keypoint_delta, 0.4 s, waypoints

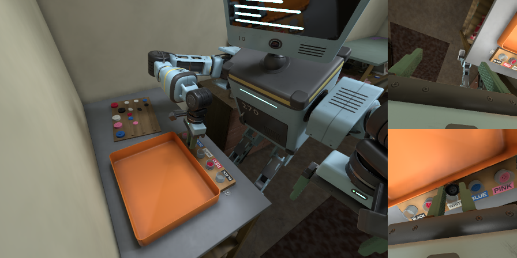R 1 525 526, -12 99 -4, -36 -1 93, 27. L 253 329 144, 0 100 -1, -62 1 78, 110. Base. Camera 628, 2 65 76, 100 -3 0

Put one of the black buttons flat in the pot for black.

R580508410516501509519502499 L500500500500499500500500500 B500500500
